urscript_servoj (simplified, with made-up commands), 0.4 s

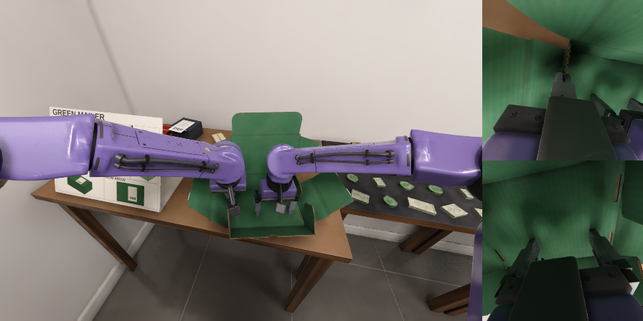R joints 133 30 48 108 -36 -77 79, 467 -124 15, 1 0 -100, 1 -100 0, 94. L joints 144 6 46 103 -44 -57 86, 508 12 56, 37 -1 -93, -2 -100 1, 2. Torso joints 567. Base. Camera 133 -4 495, 78 -4 -63, -5 -100 0
right: servoj([2.3170, 0.5232, 0.8337, 1.8839, -0.6357, -1.3485, 1.3708])
right: rq_move(1)
left: servoj([2.5061, 0.1064, 0.7979, 1.7975, -0.7593, -0.9873, 1.5002])
left: rq_move(249)
set_torso([0.567])
set_base([0.000, 0.000, 0.0000])

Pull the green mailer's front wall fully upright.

right: servoj([2.3033, 0.5176, 0.8230, 1.8826, -0.6504, -1.3295, 1.3764])
right: rq_move(0)
left: servoj([2.5032, 0.0930, 0.7877, 1.8110, -0.7814, -0.9585, 1.5160])
left: rq_move(247)
set_torso([0.566])
set_base([0.000, 0.000, -0.0005])
